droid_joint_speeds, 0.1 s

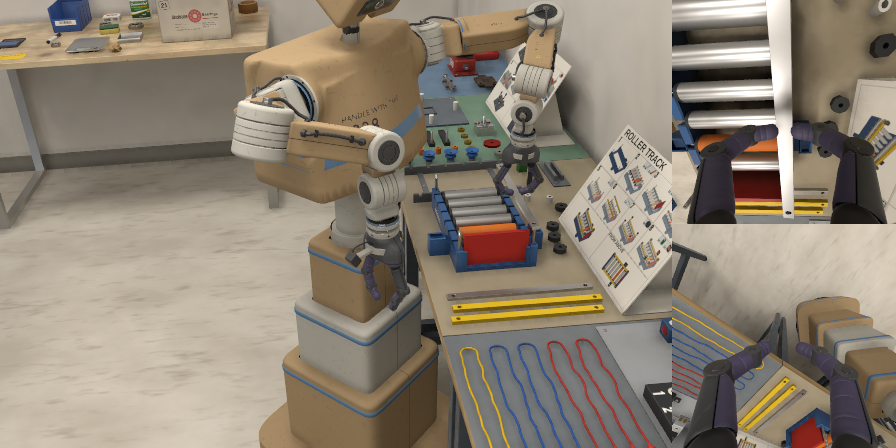R joints 118 48 -124 119 -70 9 -12, 342 -327 186, 0 0 -100, -98 18 0, 27, tips 0 -22 146, 0 21 147. L joints 102 48 -121 126 -67 -5 28, 285 307 109, -5 0 -100, 73 69 -3, 12, tips 0 15 130, 0 -13 130. Torso joints 576. Base. Camera 1014 -1205 995, -58 65 -50, 77 64 -5

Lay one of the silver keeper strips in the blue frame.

[0.00, 0.00, 0.00, -0.01, 0.00, 0.00, 0.00, 0.78, 0.000, 0.000, 0.000, 0.000, 0.000, 0.000, 0.00, 0.02, -0.01, -0.03, 0.00, 0.01, -0.05, 1.00, 0.000, 0.000, 0.000, 0.000, 0.000, 0.000, 0.000, 0.000, 0.000, 0.00]
